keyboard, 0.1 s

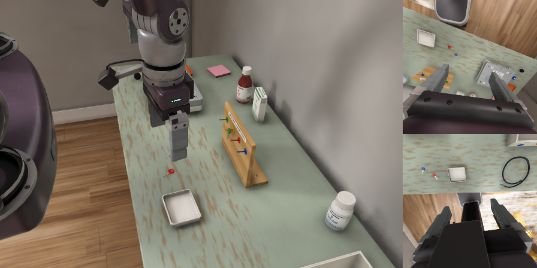R -52 400 477, 0 100 0, 43 0 -90, 94. L -145 382 811, 0 100 0, -43 0 90, 94. Camera 720, 2 64 77, 100 -2 0

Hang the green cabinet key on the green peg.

L> r1 x3
